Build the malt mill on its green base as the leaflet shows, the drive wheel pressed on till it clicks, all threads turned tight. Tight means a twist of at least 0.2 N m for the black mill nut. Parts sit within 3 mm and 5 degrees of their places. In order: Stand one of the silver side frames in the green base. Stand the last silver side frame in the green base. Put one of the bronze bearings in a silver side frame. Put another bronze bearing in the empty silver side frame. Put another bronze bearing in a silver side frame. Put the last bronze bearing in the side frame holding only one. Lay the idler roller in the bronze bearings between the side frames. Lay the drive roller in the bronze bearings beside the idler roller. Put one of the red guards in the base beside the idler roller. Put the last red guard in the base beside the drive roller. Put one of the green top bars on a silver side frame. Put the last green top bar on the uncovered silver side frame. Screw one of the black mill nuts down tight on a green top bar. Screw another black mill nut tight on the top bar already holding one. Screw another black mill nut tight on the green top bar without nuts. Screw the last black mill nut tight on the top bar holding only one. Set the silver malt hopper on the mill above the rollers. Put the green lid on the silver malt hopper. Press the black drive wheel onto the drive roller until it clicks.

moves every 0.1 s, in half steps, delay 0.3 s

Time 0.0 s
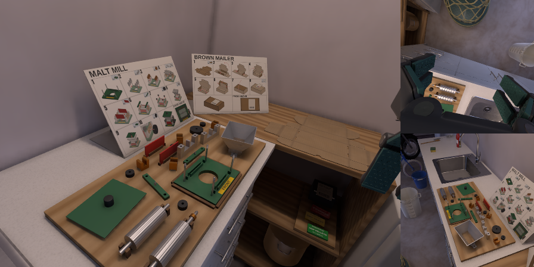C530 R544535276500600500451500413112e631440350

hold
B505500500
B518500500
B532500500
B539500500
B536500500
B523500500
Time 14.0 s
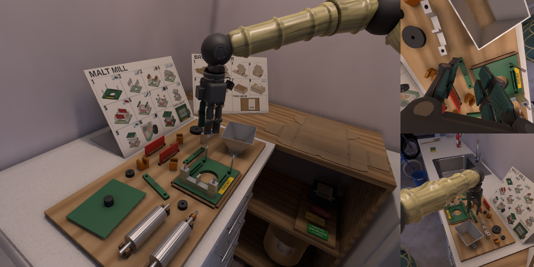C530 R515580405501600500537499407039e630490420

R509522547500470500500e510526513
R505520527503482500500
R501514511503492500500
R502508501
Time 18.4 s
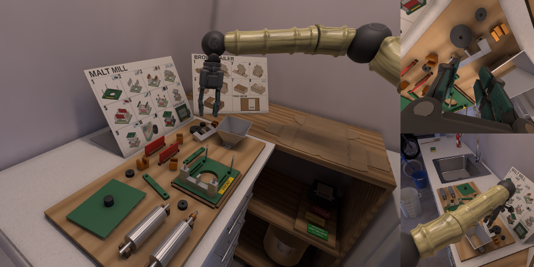C530 R515581434503597477599500513039e632511430

R489518507485444490500
R491518505487450490500
R493518505492458491500
R495516503495468493500
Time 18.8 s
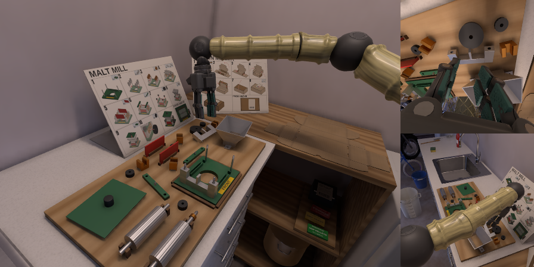C530 R513584436519593469585500552039e619518428

R496514502497480495500
R497512500498488496500
R500508500
hold
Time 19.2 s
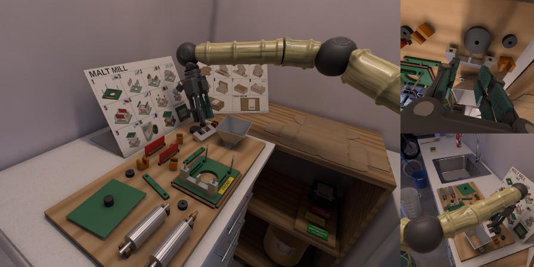C530 R511588437534589470565500576039e607521423

hold
hold
hold
R502510497500500503479
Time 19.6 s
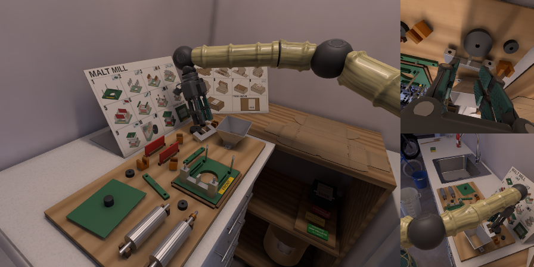C530 R511590437537588471560500580039e605523422

R506520492
R509524492
R507524491499500502500e513512510
R506520492e513514510
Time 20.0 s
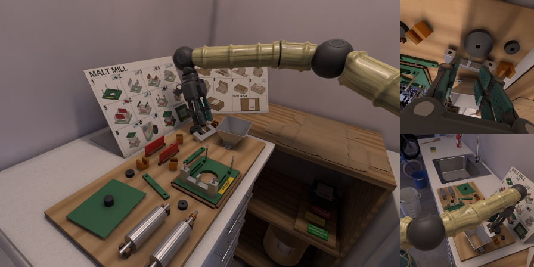C530 R511591437536589472560501580032e605523423

R505514494
R504508495
hold
R501500498
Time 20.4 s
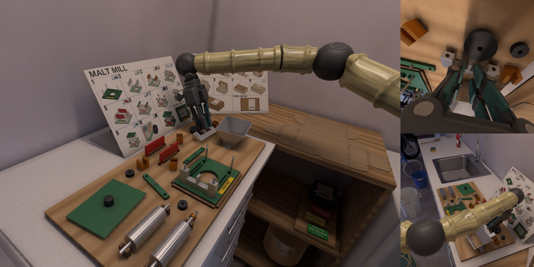C530 R513596436536589471560502580018e608525425

hold
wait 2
R500498497500500500482
hold
hold
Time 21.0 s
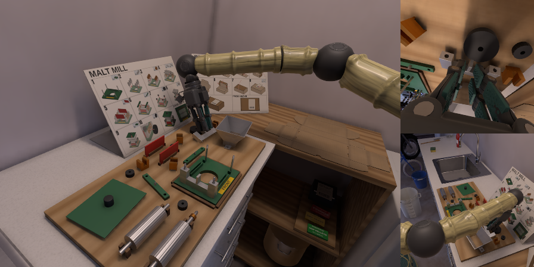C530 R513597435536589471560502580018e608525425

R500500500
hold
hold
R500488500
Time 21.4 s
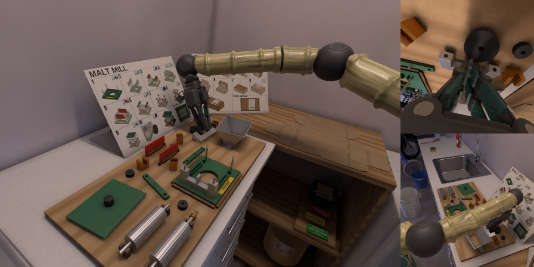C530 R513597435536589471560502580005e608525425

R500468500
R499442494502502501500
R501416486505508504500
R504408472510518510500e546448506
R505416455519530518500e573448514
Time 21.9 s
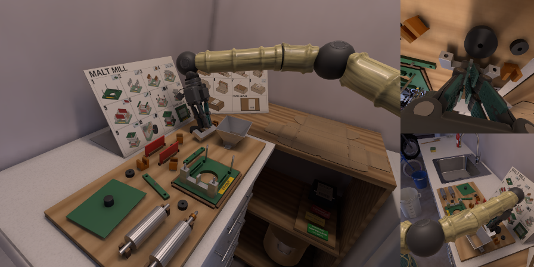C530 R513593435536589471561502580005e609524425

R506436444526540523500
R505456438528546522500
R504476437530546521500
R504488437534546519500
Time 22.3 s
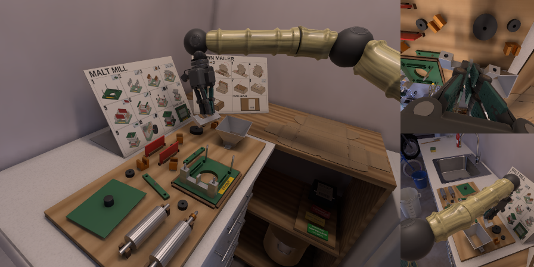C530 R514576429522595477573500569005e618514426

R507492437536546516500e536454490
R508492438536546513500e516452482
R508492438537546508500e494444472
R507492437538548504500e472434461
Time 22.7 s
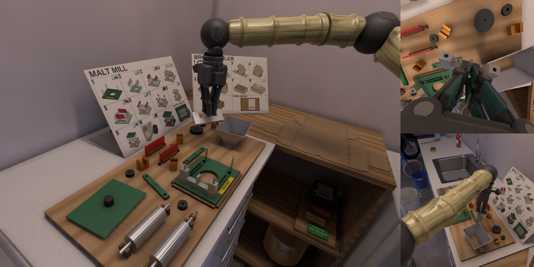C530 R515571417504600493590500544005e633502427

R507492437540548501500e454430449
R508492438540546498500e437432438
R508494438539546495500e421436428
R508496438539546492500e410442420
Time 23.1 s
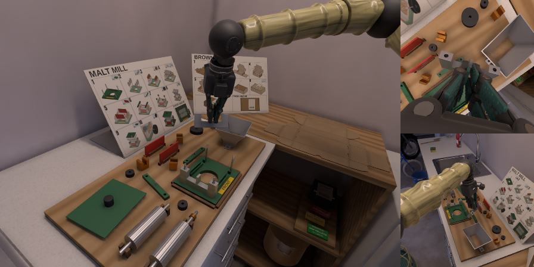C530 R517570402499597524600499506005e632491421

R508504438537546488500e401454415
R508510441535544487500e397470417
R508522451528538487500
R504532462520526488500
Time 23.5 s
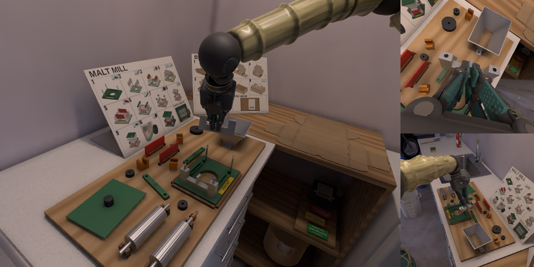C530 R519569389515586549596500472005e617477406

R504534478512516491500
R501526488505508497500
R501514496
R501506498
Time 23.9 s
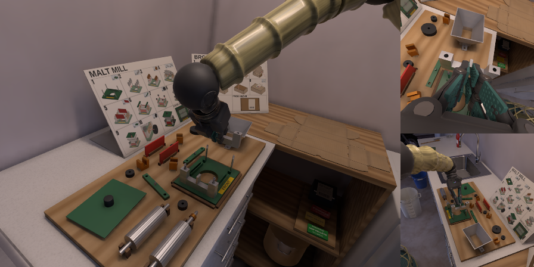C530 R521575380534573559587499450005e599473391

R500502500
hold
hold
hold
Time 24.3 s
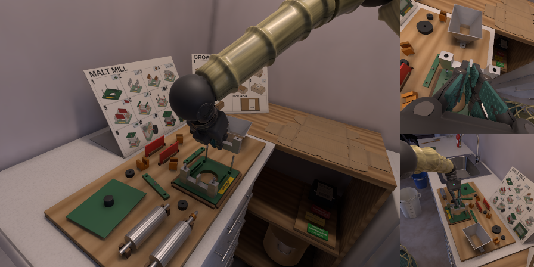C530 R521578379536572559586499448005e595475389

R497504495503500502500e496506499
R495512491505498504500
R496526492504498501500
R498536496
R500546500e481524505
R500548500e483526509
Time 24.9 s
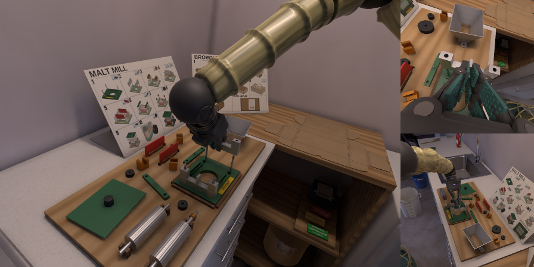C530 R521579379535572560586501449005e594476389

R501546498e482526506
R500540497
R500530497
R500520500
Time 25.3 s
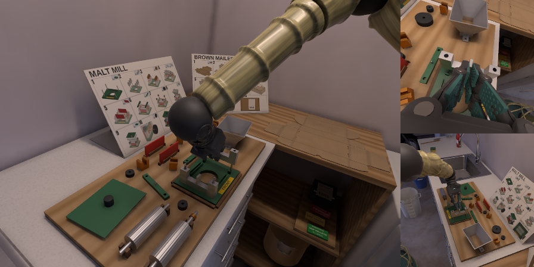C530 R520589378535571561586501449005e589480390

R500510500
hold
hold
R500500500500500500524
